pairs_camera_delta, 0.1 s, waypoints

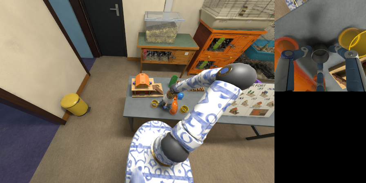R 250 119 841, -5 54 84, -51 -74 45, 55, tips 0 -36 147, 31 18 147, -31 18 147. Base. Camera 784, 0 -58 -81

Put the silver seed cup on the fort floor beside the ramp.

rotation rx=-0.1 ry=-0.2 rz=+0.5 grip=-9 thumb thumb_x=+0 thumb_y=+7 thumb_z=+0 index index_x=-6 index_y=-4 index_z=+0 middle middle_x=+6 middle_y=-4 middle_z=+0 | base forward=+0 left=+0 turn_left=+0.0
